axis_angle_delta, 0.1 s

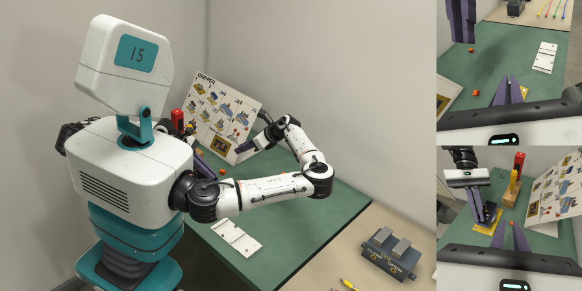R 522 -106 190, 7 70 -71, 100 -9 0, 21. L 413 -46 105, 19 -71 -68, -97 -26 0, 8. Base. Camera -569 -616 1068, 71 39 -59, 51 -86 4

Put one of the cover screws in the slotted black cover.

right position: 0.0 0.0 0.0
left position: 0.0 0.0 -0.4; gripper: 0.0
base: 0.0 0.0 0.0
